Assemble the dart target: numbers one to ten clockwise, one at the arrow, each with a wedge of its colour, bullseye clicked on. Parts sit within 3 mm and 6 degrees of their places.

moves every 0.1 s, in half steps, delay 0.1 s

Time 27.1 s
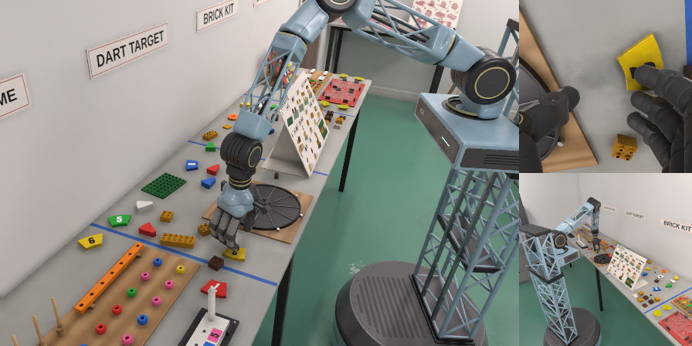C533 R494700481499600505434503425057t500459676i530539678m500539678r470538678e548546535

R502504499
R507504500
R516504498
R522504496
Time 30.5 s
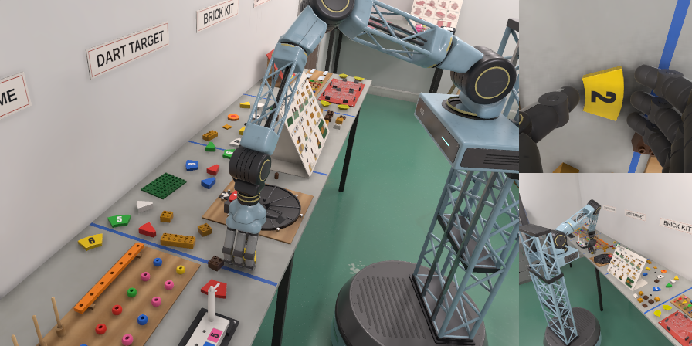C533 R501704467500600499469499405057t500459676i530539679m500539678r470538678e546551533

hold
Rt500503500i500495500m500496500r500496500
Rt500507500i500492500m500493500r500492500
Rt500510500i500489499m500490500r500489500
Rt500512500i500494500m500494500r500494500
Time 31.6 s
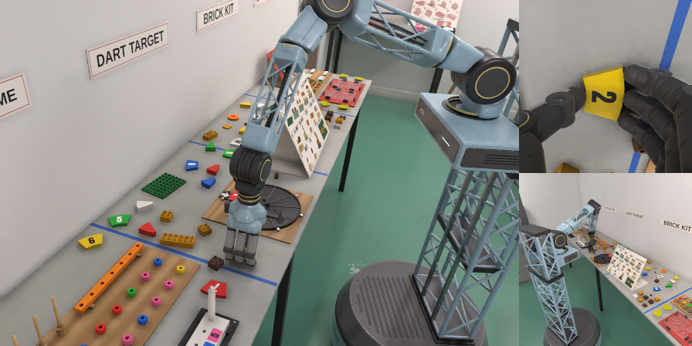C533 R501704467500600499469499405040t500466676i530527678m500530678r470527678e546551533

hold
hold
R502490499
R500476500
R501454504500504500500
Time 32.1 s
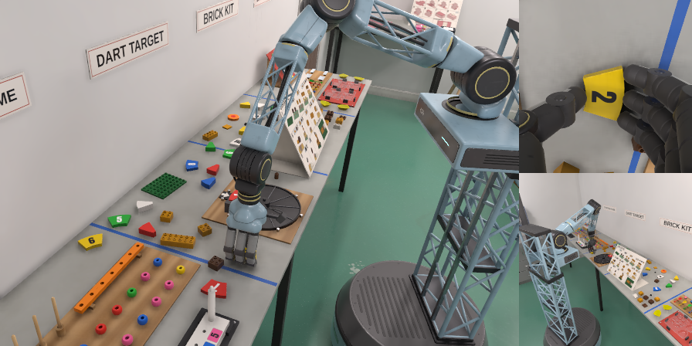C533 R501703467500600499469499405040t500467676i530527678m500530678r470526678e546551533

R501438514500510500500
R500438540499532498500e522446533
R500450567499554498500e525444541
R499468587499570498500e525448541
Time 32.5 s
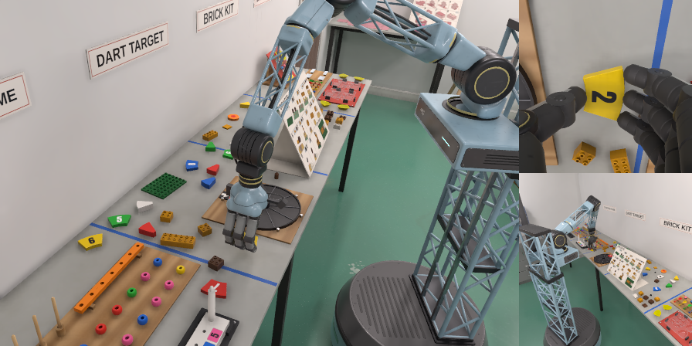C533 R501692472500600498456498410040t500467676i530527678m500530678r470526678e549542537

R502484590500574500500e525452531
R502496590500574500500
R501500589500574500500
R501500589500574500500
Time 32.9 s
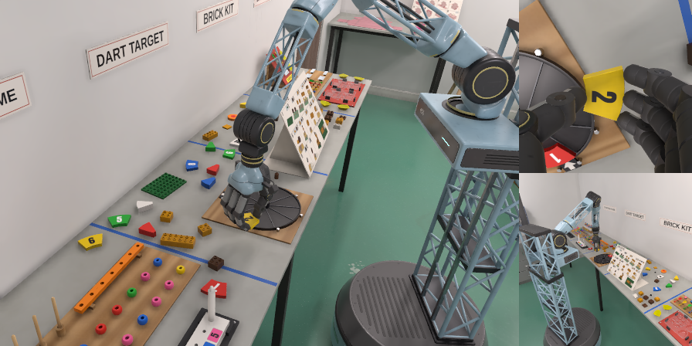C533 R501689490498600498417497444040t500467676i530527678m500530678r470526678e554532543

R502500590500574500500
R500500592500572500500
R502500590502572499500e515478514
R501500589503574500500e514480512
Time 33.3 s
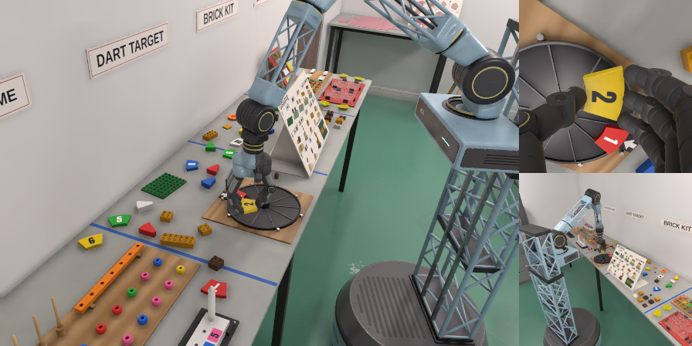C533 R501689508497600498400497493040t500467676i530527678m500530678r470526678e558526546

R501500589501574502500e511482509
R502502590501574502500e512484506
R502502590501572502500
R501506589503572500500
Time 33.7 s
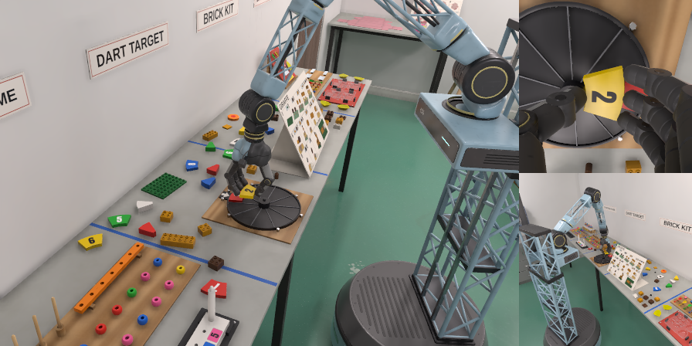C533 R502689527496600501410496544040t500467676i530527678m500530678r470526678e561522549

R501510586503572500500
R500524574503562500500
R500536557503548500500
R499538533500526500500
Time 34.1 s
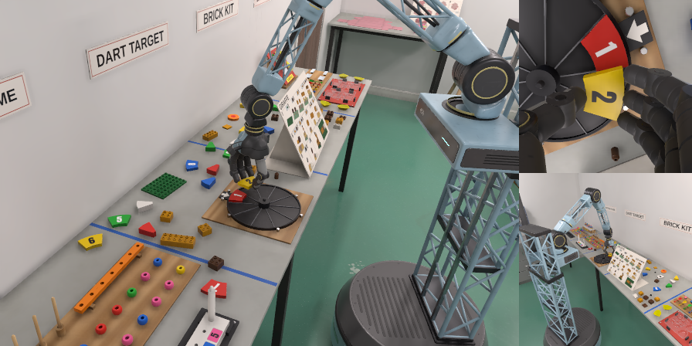C533 R502692543497600503440495580040t500467676i530527678m500530678r470526678e561522550

R501528512500510500500
R501514502
hold
hold
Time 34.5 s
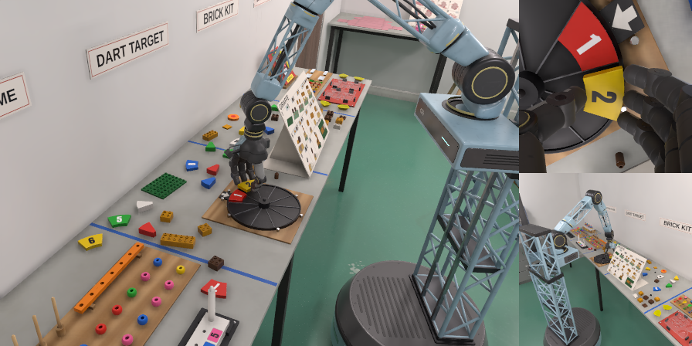C533 R502697546497600503446496584040t500467676i530527678m500530678r470526678e558526550

hold
hold
R503502500501502502500
R503504500
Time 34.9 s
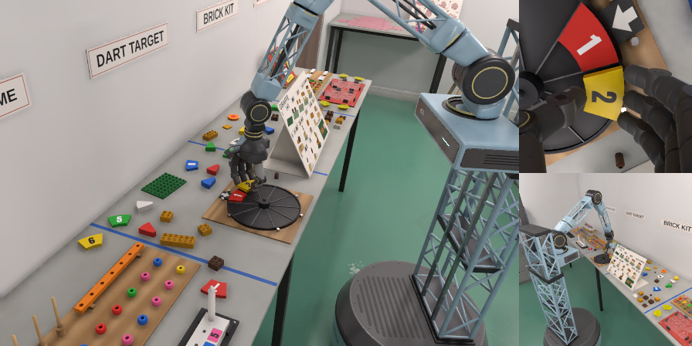C533 R502697546497600504446495584040t500467676i530527678m500530678r470526678e558526549

R503506500
R503510500
R500512500
R500510500
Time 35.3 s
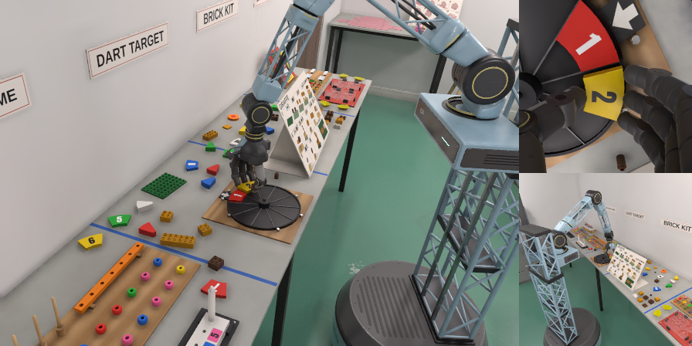C533 R503699546496600504447495585040t500467676i530527678m500530678r470526678e558527548

R500506500
hold
hold
Rr500498499
Rt500502500i500499500m500498500r500499500
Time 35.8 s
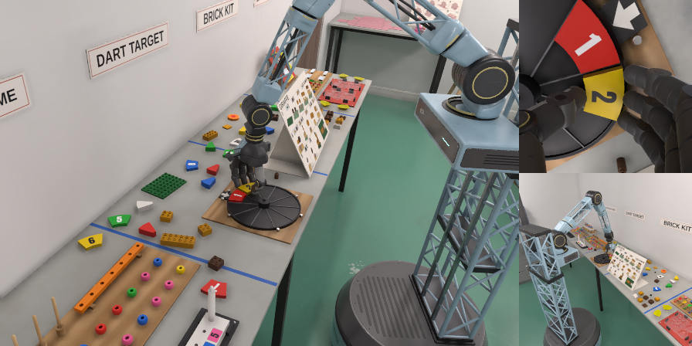C533 R502700546496600504447495585040t500467676i530527678m500530678r470526678e557528548

Rt500499500i500501500m500501500r500501500
hold
Rt500499500i500501500m500501500
Rt500499500i500502500m500501500r500502500
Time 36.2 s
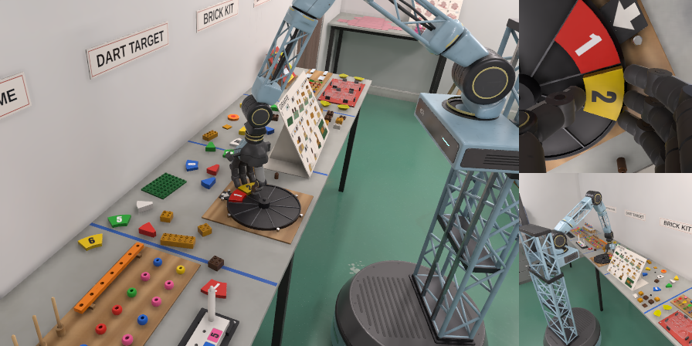C533 R502700546496600504447495585042t500466676i530528678m500531678r470527678e557528548

Rt500498500i500503500m500502500r500503500
Rt500496500i500504500m500504500r500505500
Rt500497500m500503500r500503500
Rt500499500
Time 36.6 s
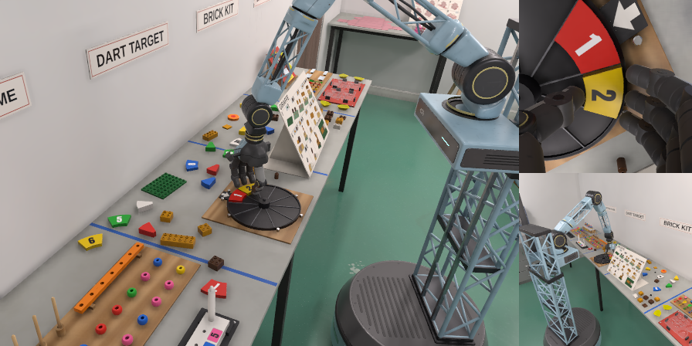C533 R502700546496600504447495585046t500464676i530531678m500533678r470529678e557528548

Rt500501500i500502500r500503500
R500492500t500498500i500505500m500503500r500507500
R500478500t500496500i500506500m500504500r500508500
R498460511500502500500i500505500
R497448530500506500500
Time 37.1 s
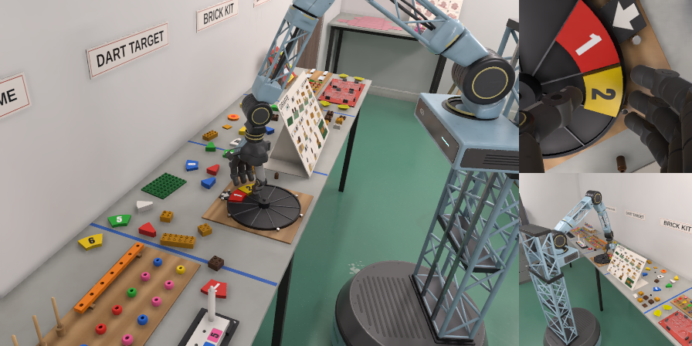C533 R502699546496600504447495585052t500462676i530536678m500537678r470536678e558527548

R493452565500512500500r500501500e525472548
R488464598500518500500e522484568
R485480622499522498500e515500578
R483488629499522498500e512508578
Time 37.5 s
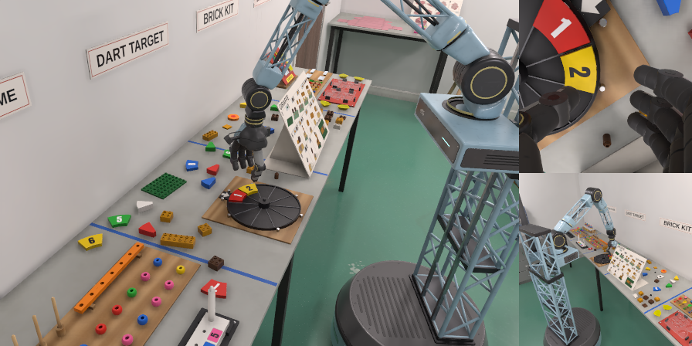C533 R501689557496600505453494588056t500459676i530538678m500538678r470539678e563521556

R484494631500524500500e511514576
R490496631500524500500
R498498633500524500500
R502496635500524500500
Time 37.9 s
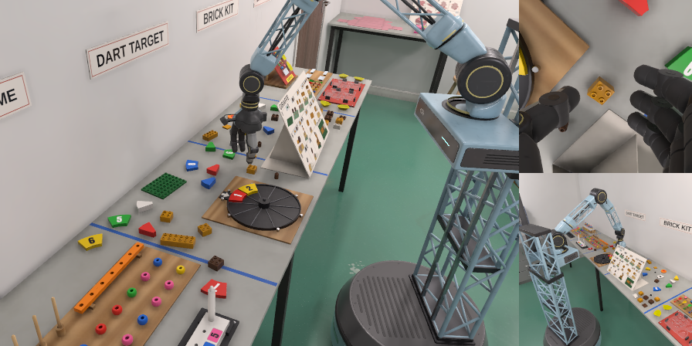C533 R499688584498600504469495595056t500459676i530539678m500538678r470539678e565524572

R508498633500526500500
R515500633500526500500e522518571
R523500632500526500500e525518571
R528498633500526500500e527518567
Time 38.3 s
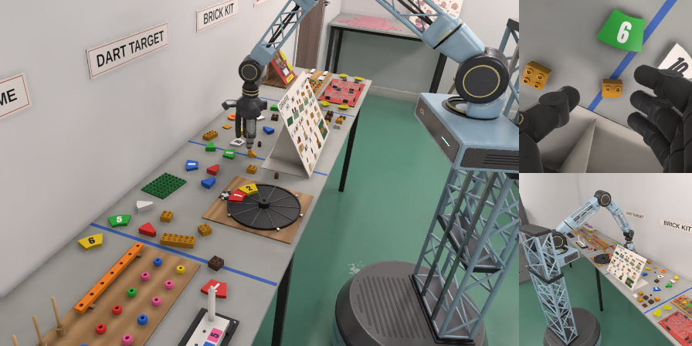C533 R500687610499600504486496599056t500459676i530539678m500538678r470539678e569527586

R531500631500526500500e526518563
R535502628500526500500e528520562
R536500627500528500500e529522560
R541500626500528500500
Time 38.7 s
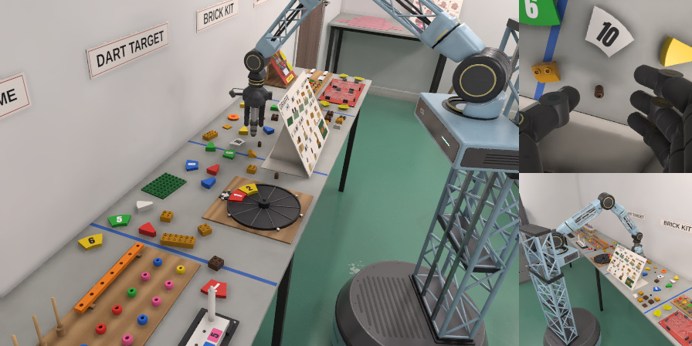C533 R507687637500600504504496600056t500459676i530539678m500538678r470539678e574531600

R545500626500528500500
R551498624501528502500
R557496622501530502500
R562496618500530500500
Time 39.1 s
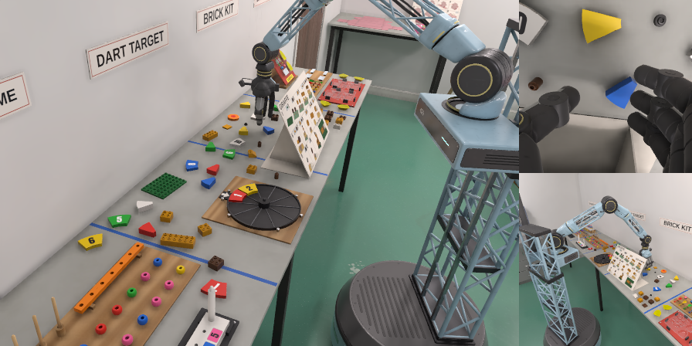C533 R516687663501600503524497597056t500459676i530539678m500538678r470539678e581536611

R567496615498530501500e541522556
R570496612500530500500e546520556
R576498610500532500500e545524554
R578500606500534500500
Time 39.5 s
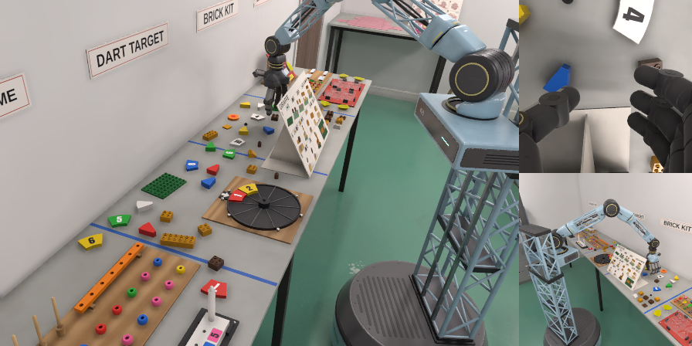C533 R529686686501600502544498590056t500459676i530539678m500538678r470539678e589541622

R588504597500536500500
R597508582500536500500
R590520563501532502500
R571536542501526502500
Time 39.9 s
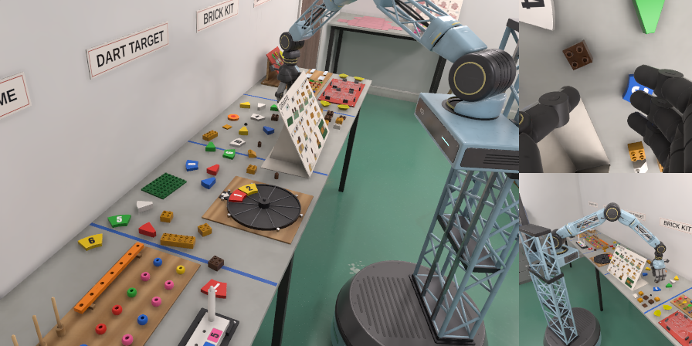C533 R547687706502600501565498576056t500459676i530539678m500538678r470539678e597545631

R543544521500516500500
R519538506
R502522499
R499508498
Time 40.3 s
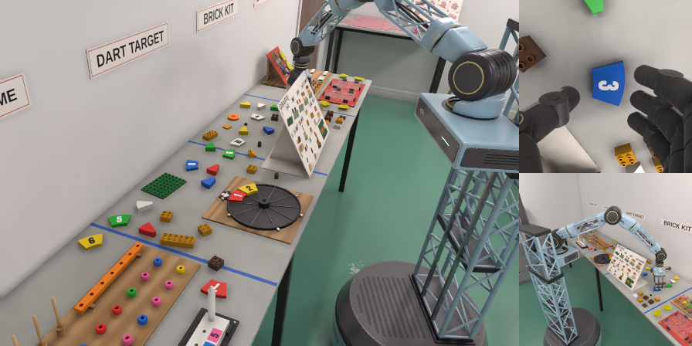C533 R557695712501600501574499567056t500459676i530539678m500538678r470539678e601550636

hold
hold
hold
hold
R506508501
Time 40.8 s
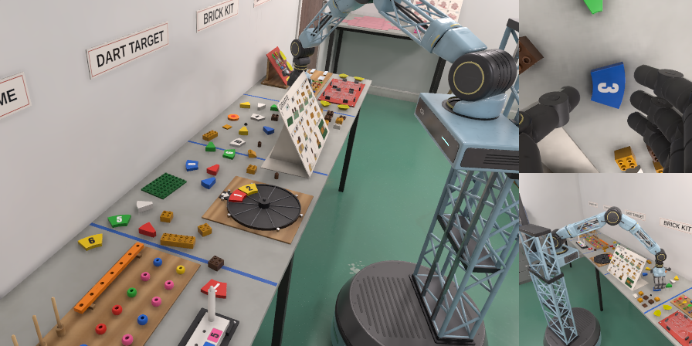C533 R557696711501600501574498567056t500459676i530539678m500538678r470539678e601550636

R511520502
R511534502498500501500
R507538502
R501532502
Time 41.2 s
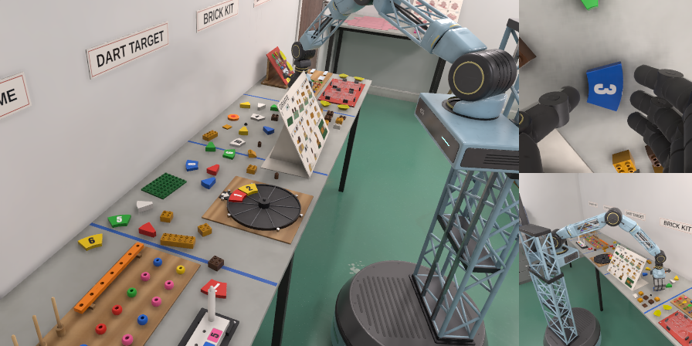C533 R559700712501600501574499568056t500459676i530539678m500538678r470539678e601553637

R500520500
R500508500
Rm500501500
Rt500502500i500499500m500498500r500498500
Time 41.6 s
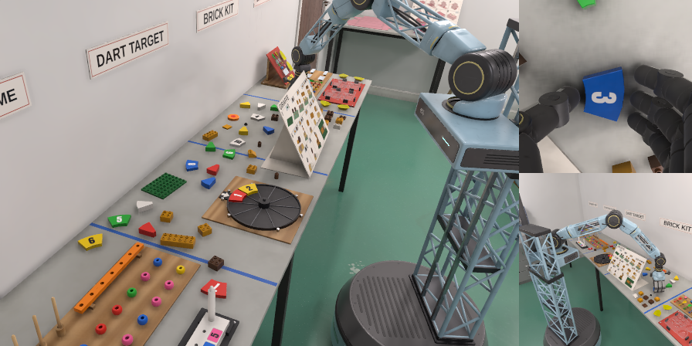C533 R559704712501600501574499567056t500459676i530538678m500538678r470539678e601556638

Rt500506500i500495500m500495500r500495500
Rt500509500i500492500m500491500r500491500
Rt500512500i500489500m500488500r500489500
Rt500502500i500499500m500499500r500499500
Rt500506499i500498500m500498500r500498500
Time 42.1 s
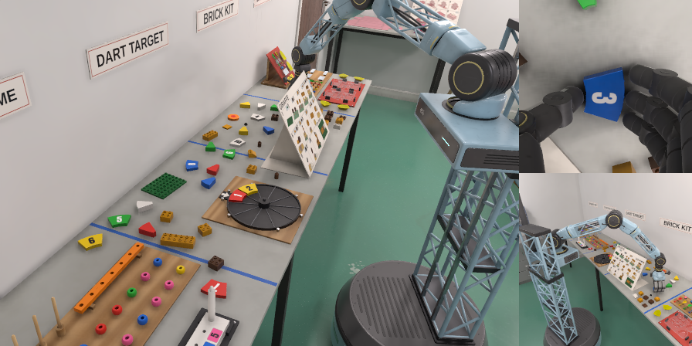C533 R559704712500600501574499568043t500465676i530531678m500531678r470531678e601556638

hold
Rt500506498i500497499m500497499r500497499
Rt500505499
Ri500498500
Rm500496499r500499500
hold
R502496499
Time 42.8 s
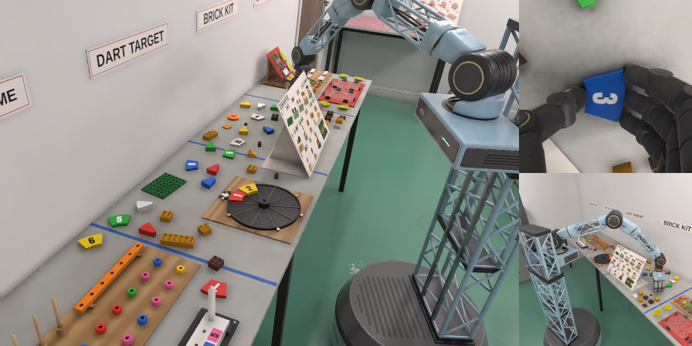C533 R559704712500600500574499568040t500467676i530528678m500531678r470528677e601556638

R502486499
R499464498502498499500
R493442498500496500500
R473436487500488500500e504458485
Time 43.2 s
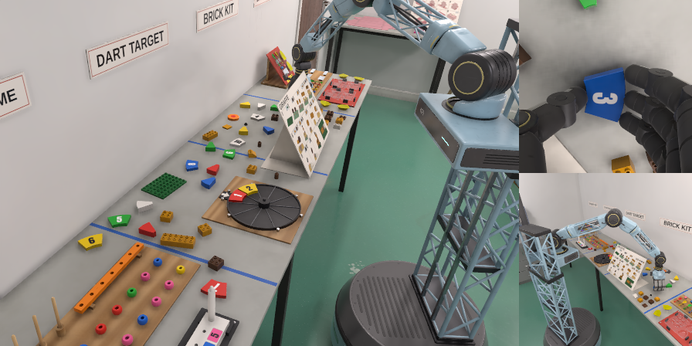C533 R559699712501600501573499568040t500468676i530528678m500531678r470528677e601553637

R444442474500474500500
R414460457500460500500
R391476446500450500500
R388492436500446500500
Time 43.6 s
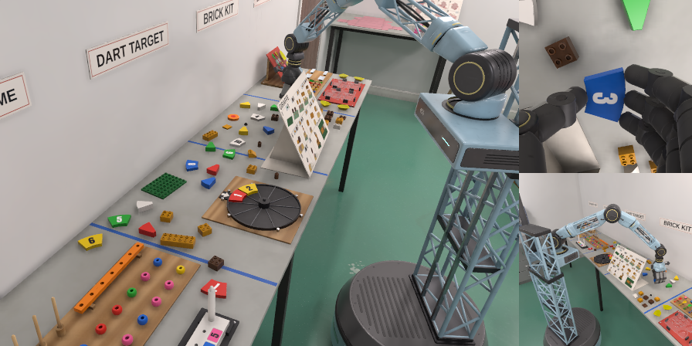C533 R546689706500600501558499582040t500468676i530528678m500531678r470528677e600546633

R393498425502448499500
R405500411502452499500
R413498398500456500500e464488464
R427500390500460500500
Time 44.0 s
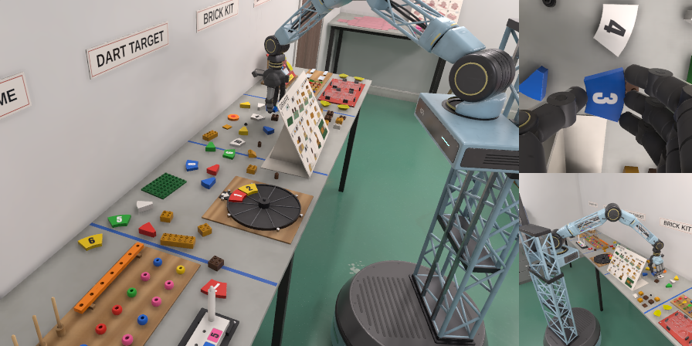C533 R525689690501600502525498597040t500468676i530528678m500531678r470528677e590547626

R439500383501464502500
R447498377501468502500
R451496375498470501500
R453498375500472500500
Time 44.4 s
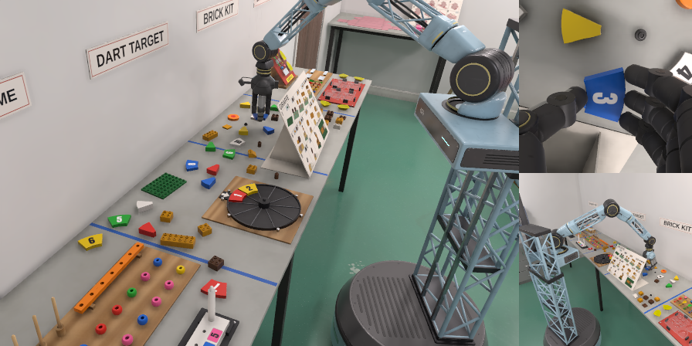C533 R512688666499600503501497600040t500468676i530528678m500531678r470528677e583541617

R455500374500472500500
R460500371500474500500e471476447
R465498372500478500500e474476447
R473500371500480500500e473476443
